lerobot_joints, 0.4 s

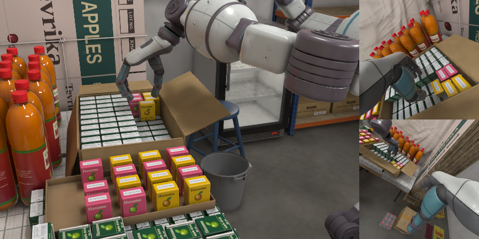R joints -25 79 107 119 96 -98 19, 451 -560 427, 0 0 -100, 100 0 0, 119, tips 21 -14 152, 30 130 154, 6 130 155. L joints 133 3 -88 79 61 -84 76, 828 -241 249, 3 0 -100, -100 2 -3, 53, tips 21 -21 153, 34 -95 155, 9 -94 155. Torso joints 314. Base. Camera 992 775 622, -24 -88 -41, -96 26 0
{"right_j1.pos": -25.2, "right_j2.pos": 78.9, "right_j3.pos": 106.9, "right_j4.pos": 119.3, "right_j5.pos": 96.2, "right_j6.pos": -98.2, "right_j7.pos": 18.8, "right_grip.pos": 100, "right_thumb_x.pos": 21.3, "right_thumb_y.pos": -13.6, "right_thumb_z.pos": 151.9, "right_index_x.pos": 29.9, "right_index_y.pos": 129.6, "right_index_z.pos": 153.6, "right_middle_x.pos": 5.8, "right_middle_y.pos": 130.3, "right_middle_z.pos": 154.5, "left_j1.pos": 133.2, "left_j2.pos": 3.0, "left_j3.pos": -88.2, "left_j4.pos": 78.6, "left_j5.pos": 60.7, "left_j6.pos": -84.0, "left_j7.pos": 75.9, "left_grip.pos": 44, "left_thumb_x.pos": 21.4, "left_thumb_y.pos": -21.1, "left_thumb_z.pos": 153.2, "left_index_x.pos": 33.7, "left_index_y.pos": -94.7, "left_index_z.pos": 154.9, "left_middle_x.pos": 9.3, "left_middle_y.pos": -93.6, "left_middle_z.pos": 154.7, "t1.pos": 314.1, "forward.pos": 0.0, "left.pos": 0.0, "turn_left.pos": 0.0}

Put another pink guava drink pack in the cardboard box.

{"right_j1.pos": -25.2, "right_j2.pos": 79.1, "right_j3.pos": 107.0, "right_j4.pos": 119.2, "right_j5.pos": 96.2, "right_j6.pos": -98.4, "right_j7.pos": 18.9, "right_grip.pos": 100, "right_thumb_x.pos": 21.2, "right_thumb_y.pos": -13.5, "right_thumb_z.pos": 151.9, "right_index_x.pos": 30.0, "right_index_y.pos": 129.5, "right_index_z.pos": 153.6, "right_middle_x.pos": 5.7, "right_middle_y.pos": 130.2, "right_middle_z.pos": 154.5, "left_j1.pos": 132.7, "left_j2.pos": 11.9, "left_j3.pos": -88.0, "left_j4.pos": 81.7, "left_j5.pos": 61.1, "left_j6.pos": -81.6, "left_j7.pos": 71.1, "left_grip.pos": 43, "left_thumb_x.pos": 21.3, "left_thumb_y.pos": -21.8, "left_thumb_z.pos": 153.2, "left_index_x.pos": 33.7, "left_index_y.pos": -93.7, "left_index_z.pos": 154.9, "left_middle_x.pos": 9.3, "left_middle_y.pos": -93.5, "left_middle_z.pos": 154.6, "t1.pos": 313.3, "forward.pos": 0.0, "left.pos": 0.0, "turn_left.pos": 0.0}
